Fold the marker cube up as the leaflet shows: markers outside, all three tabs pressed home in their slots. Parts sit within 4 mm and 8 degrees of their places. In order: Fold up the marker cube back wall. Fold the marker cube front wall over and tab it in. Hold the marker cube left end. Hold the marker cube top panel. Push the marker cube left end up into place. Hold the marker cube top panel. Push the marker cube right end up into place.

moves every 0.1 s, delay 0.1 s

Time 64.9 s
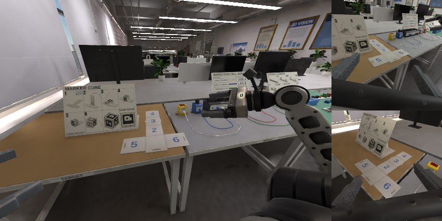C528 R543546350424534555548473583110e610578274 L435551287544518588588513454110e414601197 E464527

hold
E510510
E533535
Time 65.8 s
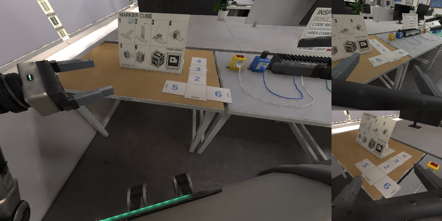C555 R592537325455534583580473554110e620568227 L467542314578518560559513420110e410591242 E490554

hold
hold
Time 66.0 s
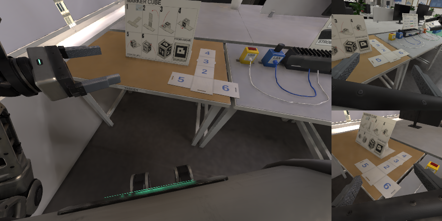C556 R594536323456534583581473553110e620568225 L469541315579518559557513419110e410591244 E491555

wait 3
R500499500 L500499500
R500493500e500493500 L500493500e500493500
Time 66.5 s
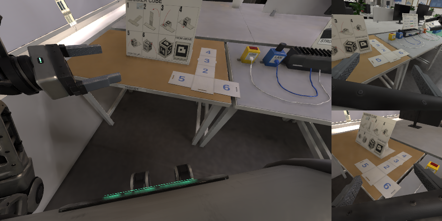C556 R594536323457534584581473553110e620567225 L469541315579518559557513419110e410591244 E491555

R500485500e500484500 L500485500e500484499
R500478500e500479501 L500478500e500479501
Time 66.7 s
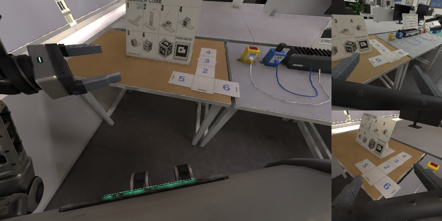C556 R594536323457534584581473553110e620566225 L469541315579518559557513419110e410589245 E491555

R500475500e502477502 L500475500e499477504
R500475500e502477502 L500475500e498477504
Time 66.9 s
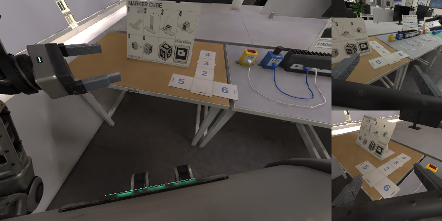C556 R594535323457534584581473553110e620566226 L469540315579518559557513419110e409589246 E491555

R500479500e501479500 L500479500e499479501
R500481500e500481500 L500481500e500481499
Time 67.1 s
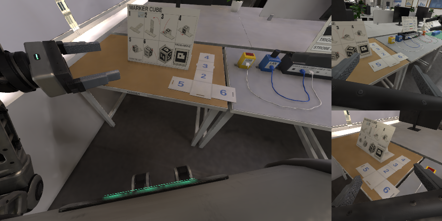C556 R594534323457534584581473553110e620567226 L469540315579518559557513419110e409590246 E491555

R500484500e498483498 L500484500e502483496
R500491500e497488496 L500491500e503488494
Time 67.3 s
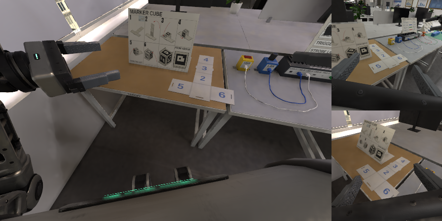C556 R594535323457534584581473553110e620566225 L469540315579518559557513419110e409589245 E491555

hold
hold
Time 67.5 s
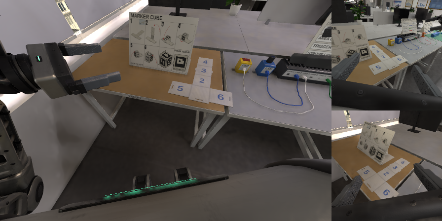C556 R594536323457534584581473553110e620567225 L469541315579518559557513419110e410591244 E491555

hold
hold
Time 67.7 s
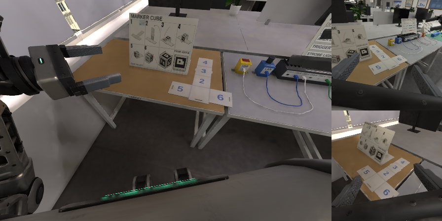C556 R594536323457534584581473553110e620568225 L469541315579518559557513419110e410591244 E491555

hold
B504500496
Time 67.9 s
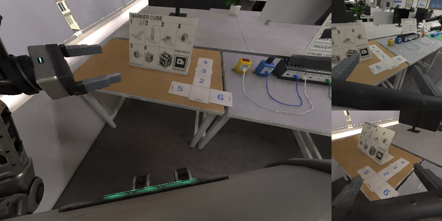C556 R594536323457534584581473553110e620567225 L469541315579518559557513419110e410591244 E491555

B513500485
B525499470
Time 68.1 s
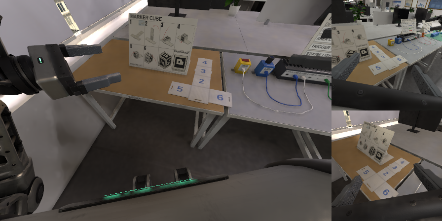C556 R594536323457533584581473552110e620567225 L469541315579518559557513419110e410591244 E491555

R501501501 B536498455
L501500502 B546498444
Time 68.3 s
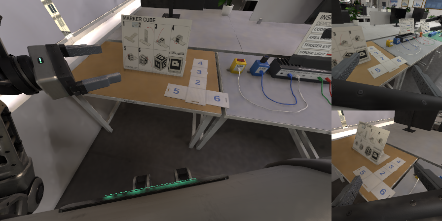C556 R594536323457534584581473552110e620567225 L469541315579518559557513419110e410591241 E491555

L501500501 B553498437
B556497432
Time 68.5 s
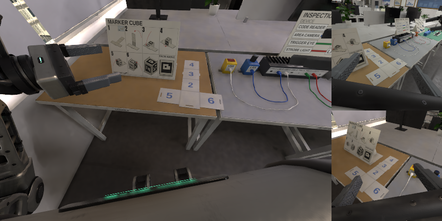C556 R595536323457534584581473552110e620568225 L469541315579518559557513419110e410591239 E491555

R500500500 B557496431
B555496433
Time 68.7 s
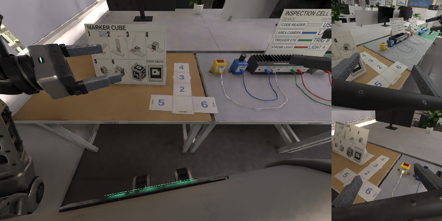C556 R595536323457534584581473552110e620568225 L469541315579518559557513419110e410591239 E491555

B550497439
B542498448
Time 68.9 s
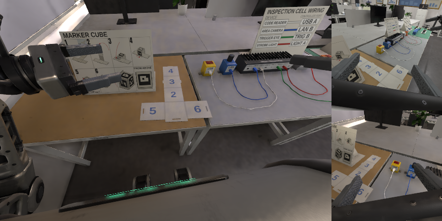C556 R594536323457534584581473553110e620568224 L469541315579518559557513419110e410591244 E491555

B533498459
B522499473
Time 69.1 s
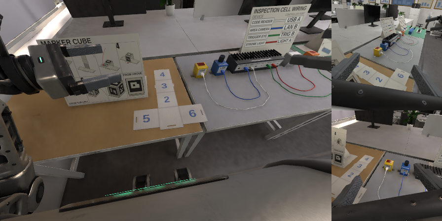C556 R594536323457534584581473553110e620568224 L469541315579518559557513419110e410591244 E491555

R500500500 B510500488
R499499500 L499499498
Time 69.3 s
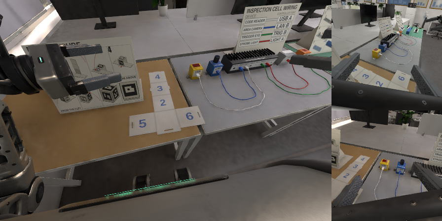C556 R594536323457534584581473553110e620568224 L469541315579518559557513419110e410591243 E491555

hold
R500500500
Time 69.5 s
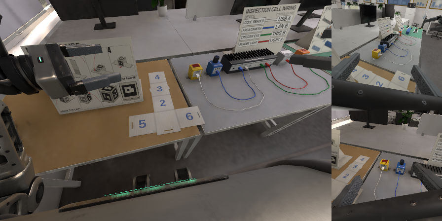C556 R594536323457534584581473553110e620567225 L469541315579518559557513419110e410591245 E491555

hold
hold
R491505510501499499500 L503504502497499501500
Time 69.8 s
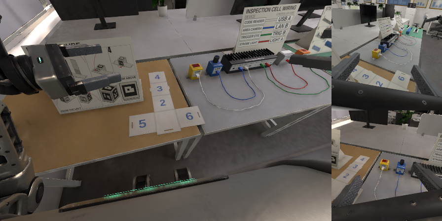C556 R594536323457534584581473553110e620567225 L469541315579518559557513419110e410591244 E491555

R482510521502499498495 L507509505494498502500
R472514530504498498500 L510513508491497502500
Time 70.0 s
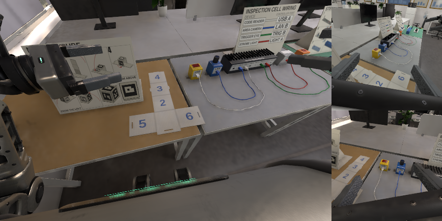C556 R593537325456533584580472553110e620567226 L470542315578519559558512419110e410590245 E491555

R465517535506497497496 L513517510488496503500
R461517537509497496500 L515521512486495504500
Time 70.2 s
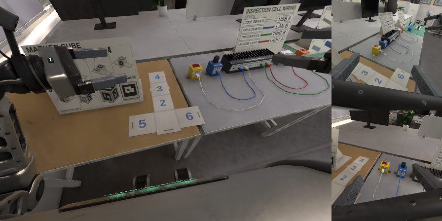C556 R587540331456532584579470553105e622566228 L472545317577525559559508420110e410590247 E491555

R460515535512497496496 L516523512484494504500
R463513529515497496500 L517523512484493504500
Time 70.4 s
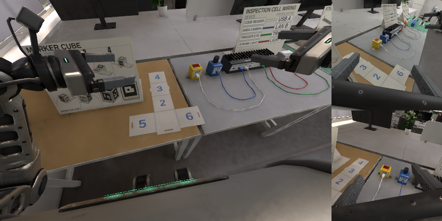C556 R576545342454526585576462553097e625561236 L476551320573536559563499422110e411588253 E491555

R467510525517497496496e496510523 L516523513485492504500
R471506521519496496500e487525522 L515524512485492504500
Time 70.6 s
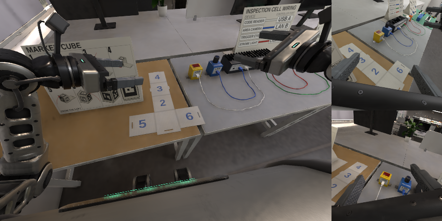C556 R568548348453518587573453549093e625563241 L480556323568545558567492427110e414587258 E491555

R473503519520496496496e484527520 L515524512485492505500
R476502516521496495500e488517517 L515524512486491505500
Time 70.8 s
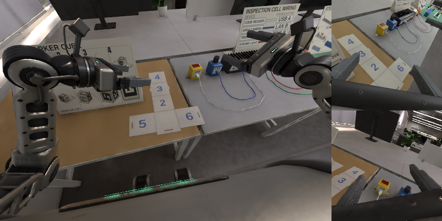C556 R564548352452509587571446545093e623566244 L483560325564552557571487431110e416587260 E491555

R479502514522495494496e495504517 L515524512486490505500
R481502512523495493500 L514524512486490505500
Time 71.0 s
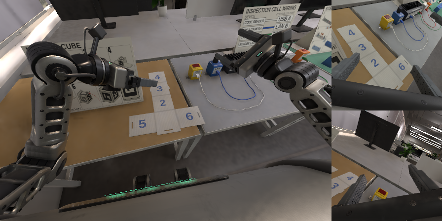C556 R558549355449498586567437538089e620571248 L486565328558560555576483438110e420586264 E491555

R482502511524495492496 L513524512487490505500
R482502510525494491500 L512525512488490505500
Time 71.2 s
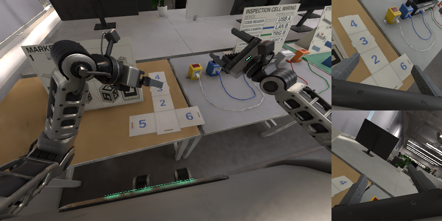C556 R554549358445486583563427529085e620570252 L489571331552568552582479446110e424586268 E491555

R483504509525494490496 L512525511488489505500e511491516
R483507509525494489500 L512525511488489505500e504484519
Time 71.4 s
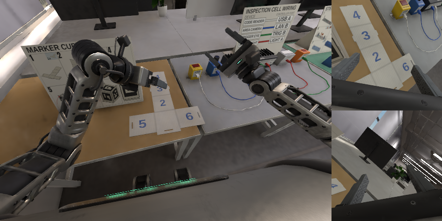C556 R550550361441474576556419516081e621566258 L492577333545575549586478455110e428585271 E491555

R480509509524493488496 L510525512488488506500e503481520
R478511510524493486500 L509525512489488506500e505481520
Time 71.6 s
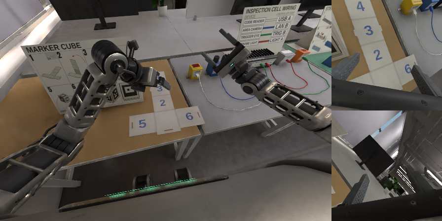C556 R546551363435466568548412502077e620565264 L495582336537581545591478465110e429582276 E491555

R476513511523492485496 L509526511489488506500e508483518
R474514514522492485500 L508526511490488506500e513485516
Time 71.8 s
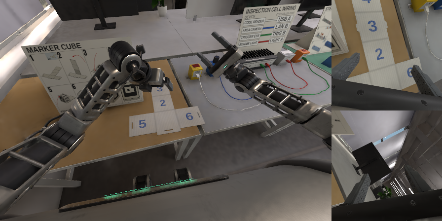C556 R540554366426461554536408484069e614566275 L498590339527588540596481478110e432575282 E491555

R473515516522492485496 L506526511490487506500e515486515
R471515518521492484500 L504527511491487507500e517487513
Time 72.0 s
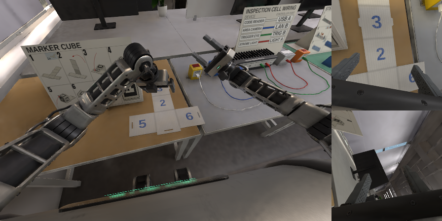C556 R536557368420461545529408473069e611567279 L499594341521591536598483486110e434574284 E491555

R470513519520491484496 L503527510492487507500e518486513
R470509518517491486500 L502525509493488507500e519489510
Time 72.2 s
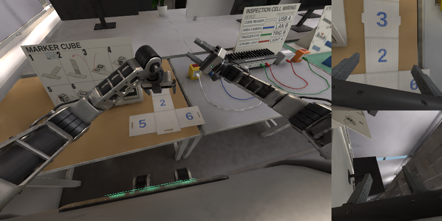C556 R527561373411466531519412456061e599566292 L500602344510595529599489500110e439569288 E491555

R472507516513492488500 L500522509493489506500
R477504511510493491500 L499517506495492505500
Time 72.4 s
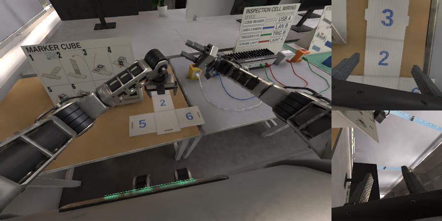C556 R522562376407471522514415449061e595565296 L500606346504597526600494508110e442568289 E491555

R483501507507495494500 L499512504497495503500
R491500503503498497500 L500506502499497502500
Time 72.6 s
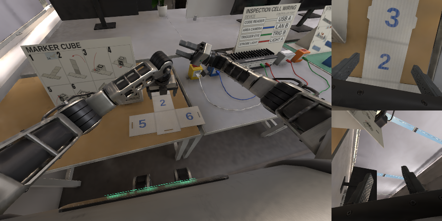C556 R516563379404477513511420442061e586562304 L500611347498598521599499515110e447567290 E491555

hold
hold
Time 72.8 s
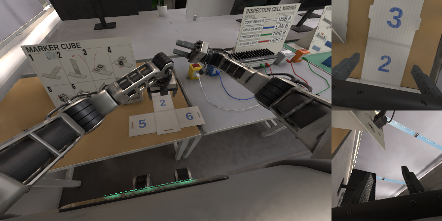C556 R515563380403478512511420441061e585561304 L500612348496598520598500517110e448567290 E491555

hold
L499509502492500498500
